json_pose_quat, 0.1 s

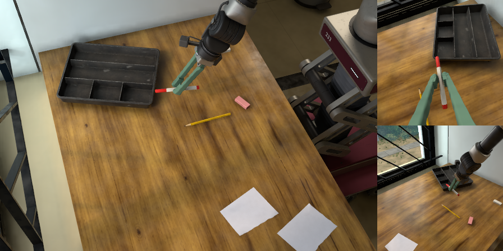R 694 -20 87, 48 -10 -87, -19 -98 1, 10. Camera 990 796 1150, -22 -52 -83, -94 33 4
{"arm": {"position": [0.694, -0.020, 0.087], "rotation": [0.027, 0.963, -0.090, 0.252], "gripper": 0.010}}

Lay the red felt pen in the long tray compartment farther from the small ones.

{"arm": {"position": [0.720, -0.070, 0.087], "rotation": [0.031, 0.960, -0.113, 0.254], "gripper": 0.006}}
